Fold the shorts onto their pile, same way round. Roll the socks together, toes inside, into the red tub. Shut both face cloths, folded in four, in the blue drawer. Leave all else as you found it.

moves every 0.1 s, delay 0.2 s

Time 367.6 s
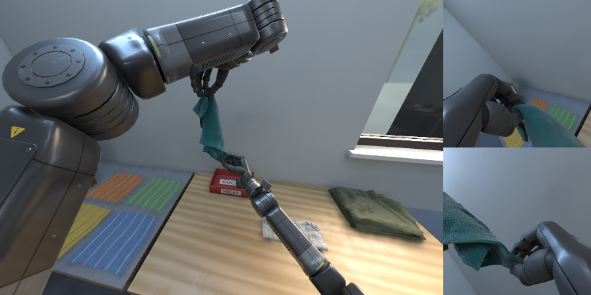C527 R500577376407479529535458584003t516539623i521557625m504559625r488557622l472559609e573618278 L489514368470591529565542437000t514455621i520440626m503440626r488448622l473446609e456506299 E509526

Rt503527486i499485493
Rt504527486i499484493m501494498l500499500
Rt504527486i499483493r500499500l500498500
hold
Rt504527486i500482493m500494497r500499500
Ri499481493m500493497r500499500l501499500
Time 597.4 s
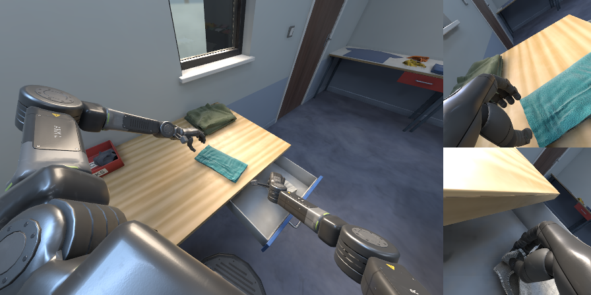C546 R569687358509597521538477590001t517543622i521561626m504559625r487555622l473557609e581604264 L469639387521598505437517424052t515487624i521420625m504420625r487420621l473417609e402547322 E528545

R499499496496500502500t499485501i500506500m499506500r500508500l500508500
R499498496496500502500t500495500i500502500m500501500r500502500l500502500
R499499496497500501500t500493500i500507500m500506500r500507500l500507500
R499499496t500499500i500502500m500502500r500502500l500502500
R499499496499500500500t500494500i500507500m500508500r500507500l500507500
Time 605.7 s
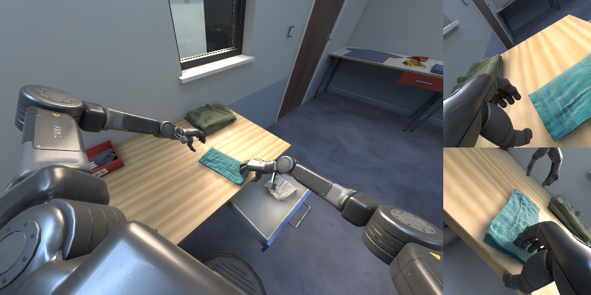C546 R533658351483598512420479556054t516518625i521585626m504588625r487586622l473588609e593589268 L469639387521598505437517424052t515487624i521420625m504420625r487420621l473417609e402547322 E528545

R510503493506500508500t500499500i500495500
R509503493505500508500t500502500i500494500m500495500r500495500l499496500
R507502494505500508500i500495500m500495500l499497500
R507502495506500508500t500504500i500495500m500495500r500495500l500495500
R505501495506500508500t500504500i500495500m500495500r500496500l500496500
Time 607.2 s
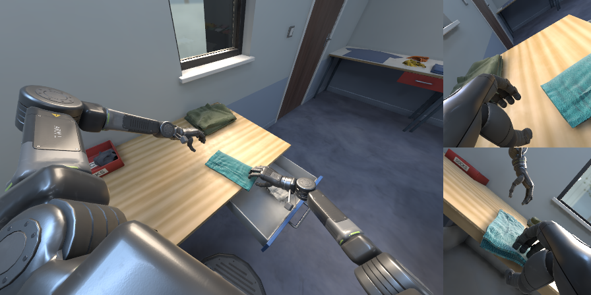C546 R540660347453582533433443547035t516525623i521574625m504577625r487573622l473575609e592609251 L469639387521598505437517424052t515487624i521420625m504420625r487420621l473417609e402547322 E528545

hold
Rt500497500
R501500498501500501500t500502500m500499500r500496500l500496500
R502500497502500502500t501507499i500497500r500495500l500495500
R503500497503500503500t500503500m500496500r500497500l500497500
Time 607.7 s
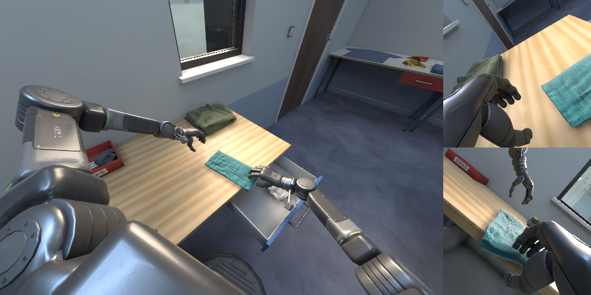C546 R540660347453582533433443547041t515519624i521575625m504576625r487576622l473578609e592609251 L469639387521598505437517424052t515487624i521420625m504420625r487420621l473417609e402547322 E528545

R503499497503500504500t501508499i499495500m500497500r500497500l500498500
R502499498503500505500t500499500i500498500m500498500r500497500l500498500
R500499499504500505500t500501500i500495500m500495500
R498499500504500505500t499501501i500495500m500495500r500495500l500495500
R497498501503500505500m500495500l500496500
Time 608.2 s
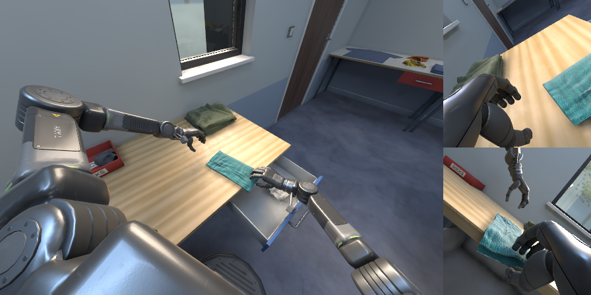C546 R541660346447577537437436544032t516525624i521572625m504574625r487570622l473572609e590612249 L469639387521598505437517424052t515487624i521420625m504420625r487420621l473417609e402547322 E528545

R498498501503500504500t500503501i500495500m500494500r500495500l500495500
R498498500503500504500t500504500i500495500m500495500
R498497500503500504500t500505500i500495500m500495500r500495500l500495500e496501503
R498497500503500504500t500505500i500495500m500494500
R499497500502500503500t500505500i500495500m500494500r500495500l500495500
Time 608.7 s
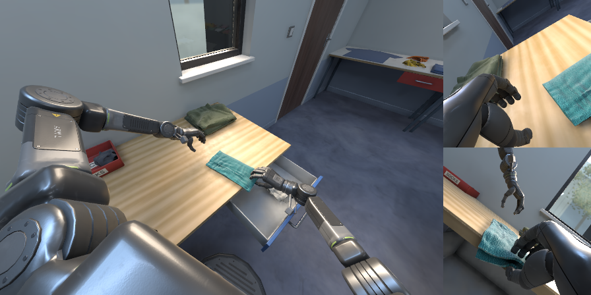C546 R540659347441570541442429540022t515529625i521565625m504566626r487564622l473566609e586614249 L469639387521598505437517424052t515487624i521420625m504420625r487420621l473417609e402547322 E528545

R499496500t500503499i500499499m500499499r500496500l500496500
R499494500500500500500t501516495i500492498m500495498r500495500l500495500
R500493499499500499500t503528488i499485494m501492496r500496500l500495500
R500494499499500498500t504533484i499482493m501490496
R500495499t504528486
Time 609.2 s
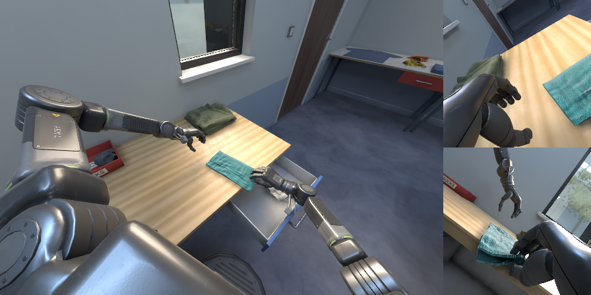C546 R539657347439567542444426538007t515538623i521559625m504560625r487557622l473559609e585614250 L469638387521598505437517424052t515487624i521420625m504420625r487420621l473417609e402547322 E528545

R500496499500500499500
Rt504527486i499483493r500499500
R501498500499500499500m500491497r500498500
R500497500498500498500t504528486l500499500
R499495500498500496500i498482493
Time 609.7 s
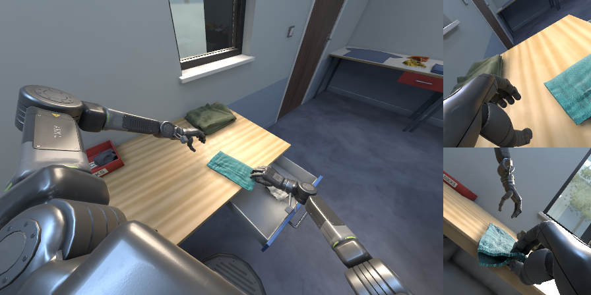C546 R539656347441569542443428539002t515541622i521558625m504559624r487555622l473556609e587614249 L469638387521598505437517424052t515487624i521420625m504420625r487420621l473417609e402547322 E528545

R498492499497500496500m500490496
R498490500497500496500t504528485r500499500l500499500
R497487501497500496500t505529485i501481492
R496485502497500496500
R496483502497500496500l500499500
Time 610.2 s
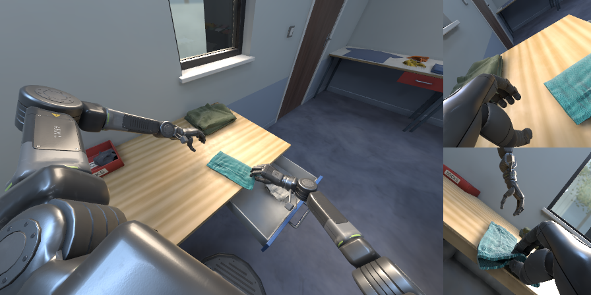C546 R538653348445575538439433543002t514541623i519558625m503558625r487553622l473555609e591611249 L469638387521598505437517424052t515487624i521420625m504420625r487420621l473417609e402547322 E528545

R496486501498500497500r500499500
R499492500m501490496
R500497499
Rt503530484
hold
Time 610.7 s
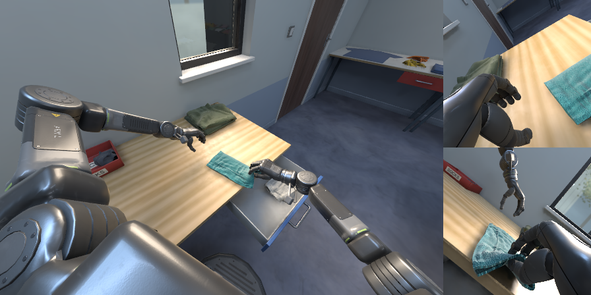C546 R537648349449579535435438545001t517541623i525557625m503557625r487552622l473554609e595607251 L469638387521598505437517424052t515487624i521420625m504420625r487420621l473417609e402547322 E528545

hold
R502504497501500501500e499501500
R505509496502500502500
R506513495502500502500l500499500
R505511496502500502500r500499500
R504510496502500502500
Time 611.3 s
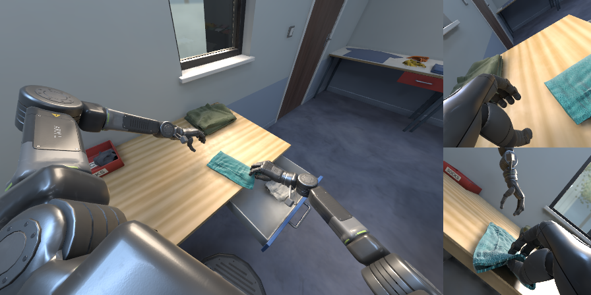C546 R538650348448577537437436544001t517541623i525557625m503557625r487552622l473554609e595608250 L469639387521598505437517424052t515487624i521420625m504420625r487420621l473417609e402547322 E528545

R504509496502500502500
R504508497502500502500
R504506497501500502500
R503504497501500502500
R502503497502500503500t503530485i495482493
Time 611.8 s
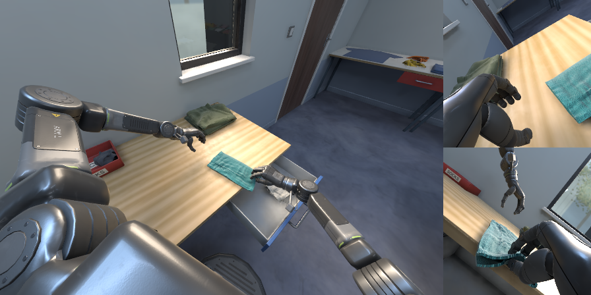C546 R539655347445574539439433542001t517541623i525557625m503557625r487551622l473553609e591612248 L469638387521598505437517424052t515487624i521420625m504420625r487420621l473417609e402547322 E528545

R502502498t501523490i496486495m501493497r500501500l499502500
R501501498500499500500t500506498i497495498m501498499r500506500l499506500
R501500499499500498500t500495501i499501500m501502500r500508499l500506500
R501500499t499494501m501501500l500506500
R501500499499500499500t499491501i499504500m500504500r500506500l500506500
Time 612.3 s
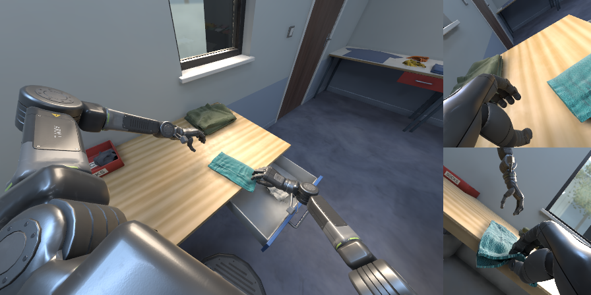C546 R540657346443572540441431541002t516540623i522558626m504558625r487554622l472557609e589613248 L469638387521598505437517424052t515487624i521420625m504420625r487420621l473417609e402547322 E528545

R501499498i499503499m500502500r500503500l500504500
R501499498500500499500t500493500i500506500m500506500r500505500l500506500
R501500498500500499500t500498500i500502500m500502500r500502500l500502500
R501500498499500499500t500496500i500505500m500505500r500506500l500505500
R501500499499500499500t500498500i500502500m500502500r500503500l500503500
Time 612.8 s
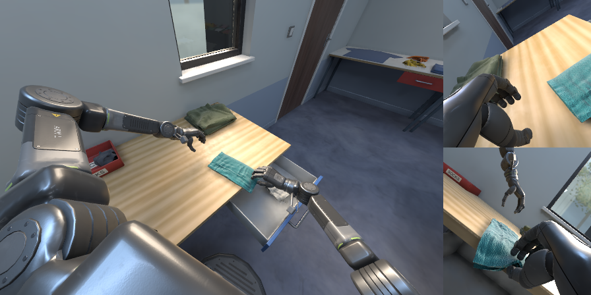C546 R541657346445574539439432542018t515530624i521563625m504563625r487563621l473565609e590613248 L469639387521598505437517424052t515487624i521420625m504420625r487420621l473417609e402547322 E528545

R501501499499500499500t500495500i500506500m500506500r500506500l500506500
R501502499499500499500t500498500i500502500m500502500r500502500l500502500
R501501498499500498500t500494500i500506500m500506500r500506500l500506500
R501501498t500498500i500502500m500502500r500502500l500502500
R502502498t501493500i500507500m500507500r500507500l500507500
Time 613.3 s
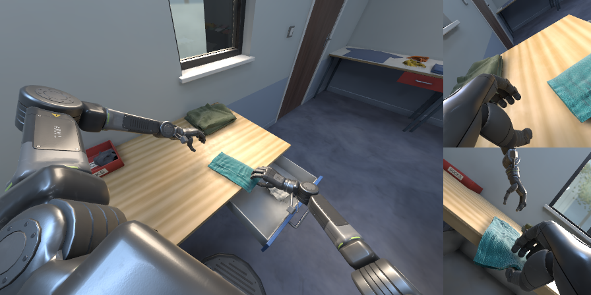C546 R541659346446576537438434543027t514526624i521568625m504568625r487569621l473570609e590612248 L469639387521598505437517424052t515487624i521420625m504420625r487420621l473417609e402547322 E528545

R501502498499500499500t501498500i500502500m500502500r500502500l500502500
R501501499t500493500i500506500m500507500r500507500l500507500
R500501499500500499500t500498500i500501500m500502500r501501500l500502500
R499502500t500495500i500505500m500505500r501504500l500505500
R496501501501500501500t500498500i500502500m500501500r500501500l500501500
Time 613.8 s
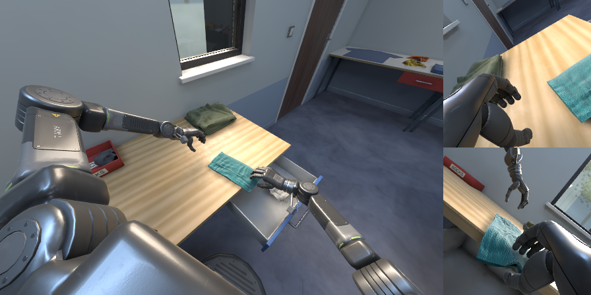C546 R541660346448577536437436544041t515519624i521575625m504575625r487576621l473578609e591612248 L469638387521598505437517424052t515487624i521420625m504420625r487420621l473417609e402547322 E528545

R495501503501500502500t500497500i500504500m500503500r500503500l500503500
R493501504501500502500i500501500l500501500
R493500504t500499500r500501500
R494499503501500501500t500501500i500499500l500499500
R495499502t500501500r500499500
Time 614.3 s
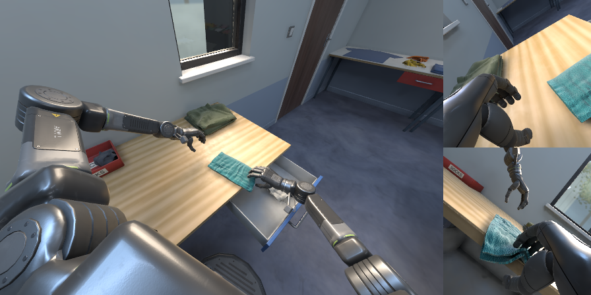C546 R539661347446576537438435543048t515515624i521579625m504579625r488579621l473581609e588613250 L469638387521598505437517424052t515487624i521420625m504420625r487420621l473417609e402547322 E528545

R496499502501500501500i500498500m500498500
R496499502t500505500i500498500m500499500r500494500l500495500
R495498502t500501500i500499500m500498500r500499500l500499500
R497498502
Rt500498500
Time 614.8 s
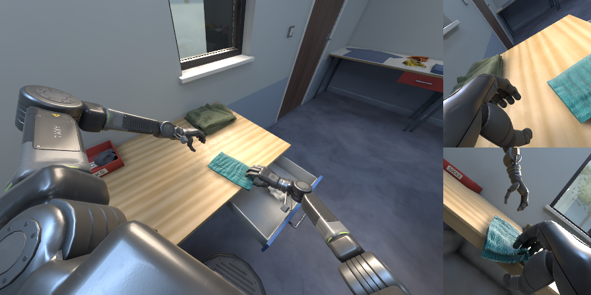C546 R536661349445574538439433542044t515518624i521577625m504578625r488576622l473578609e585613252 L469639387521598505437517424052t515487624i521420625m504420625r487420621l473417609e402547322 E528545

hold
Ri500501500
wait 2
R501500498
R502500498499500499500
R504500496e507497499
R506499495i500499500
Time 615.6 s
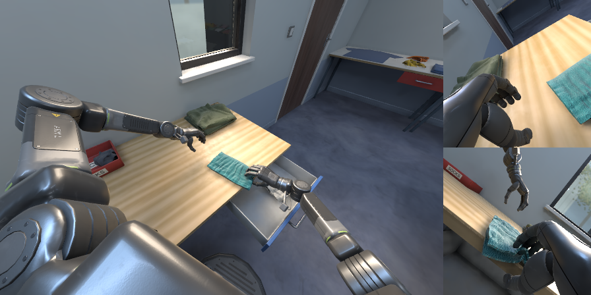C546 R536661349445575538439433542046t515517624i521577625m504577625r488577622l473579609e584613253 L469638387521598505437517424052t515487624i521420625m504420625r487420621l473417609e402547322 E528545

R507500494
R507499494
R508499494
R507499494t500498500i500501500m500502500r500502500l500503500
Ri500502500
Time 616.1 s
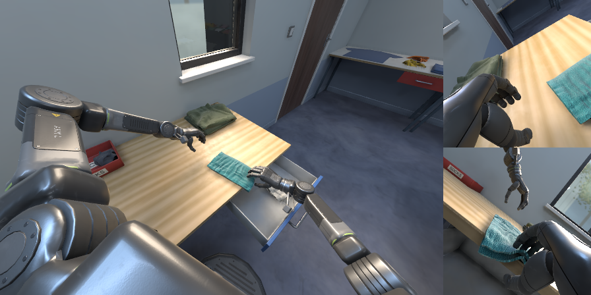C546 R539661347446575538438434543046t515517624i521578625m504578625r488577622l473579609e587612251 L469638387521598505437517424052t515487624i521420625m504420625r487420621l473417609e402547322 E528545

R501498498t500497500i500503500m500503500r500503500
R499497500t500497500i500504500m500503500r500503500l500503500
R499496500501500500500i500502500m500502500l500502500
R499496500501500501500t500496500i500503500m500503500r500504500l500504500
R500497499m500502500r500503500l500502500
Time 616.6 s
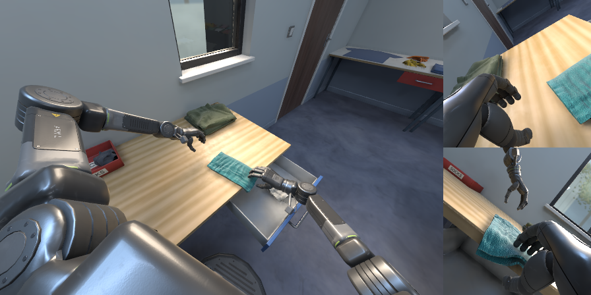C546 R540660347446575538438434543053t515514624i521581625m504581625r488581621l473583610e589612250 L469638387521598505437517424052t515487624i521420625m504420625r487420621l473417609e402547322 E528545

R499497499t500495500i500504500m500504500r500505500l500502500
R499497500l500503500
R497497501
R495497503i500501500
R494498503
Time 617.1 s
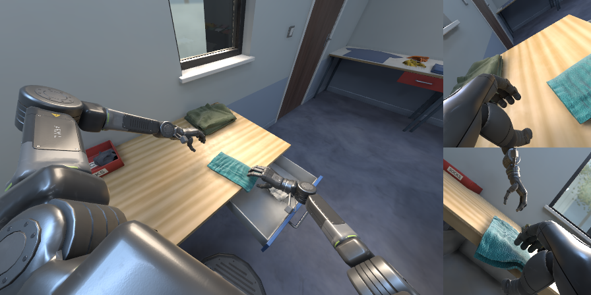C546 R539659347445575538439433543062t514508625i521585625m504585625r487586622l472588609e588612250 L469638387521598505437517424052t515487624i521420625m504420625r487420621l473417609e402547322 E528545

R494498504
R494498504
R494498504
R494498503
R494498503
